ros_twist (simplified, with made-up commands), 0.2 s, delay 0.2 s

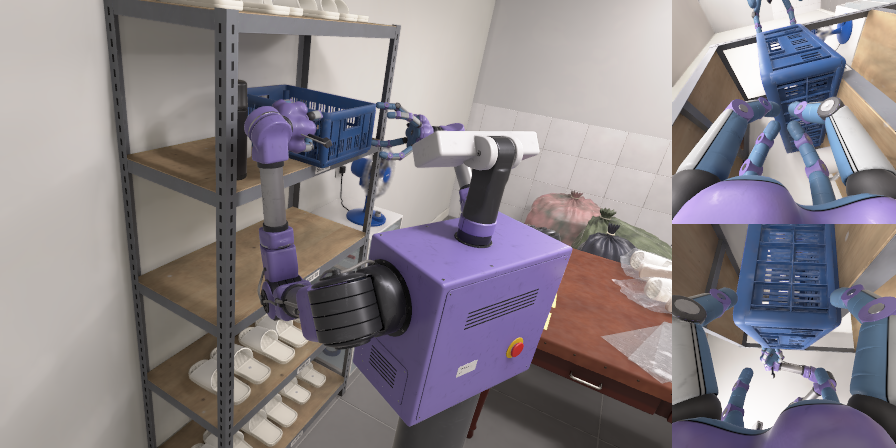R 742 -329 1422, 34 94 4, -63 26 -73, 166, tips 0 -93 179, 93 0 179, 0 93 179, -93 0 179. L 629 37 1479, 69 -71 -14, -48 -30 -83, 24, tips 0 23 179, 21 0 180, 0 -21 180, -21 0 180. Camera -463 641 1764, 75 -51 -42, -52 -85 10

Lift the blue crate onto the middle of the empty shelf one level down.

right_twist: {linear: {x: 0.000, y: 0.000, z: 0.000}, angular: {x: 0.00, y: 0.00, z: 0.00}}
right_gripper: {position: 0.167}
right_thumb: {thumb_x: 0.000, thumb_y: 0.000, thumb_z: 0.000}
right_index: {index_x: 0.000, index_y: 0.000, index_z: 0.000}
right_middle: {middle_x: 0.000, middle_y: 0.000, middle_z: 0.000}
right_ring: {ring_x: 0.000, ring_y: 0.000, ring_z: 0.000}
left_twist: {linear: {x: 0.044, y: -0.021, z: -0.026}, angular: {x: -0.07, y: 0.25, z: 0.08}}
left_gripper: {position: 0.007}
left_thumb: {thumb_x: 0.000, thumb_y: -0.013, thumb_z: 0.005}
left_index: {index_x: -0.013, index_y: 0.000, index_z: 0.000}
left_middle: {middle_x: 0.000, middle_y: 0.013, middle_z: 0.001}
left_ring: {ring_x: 0.013, ring_y: 0.000, ring_z: 0.001}
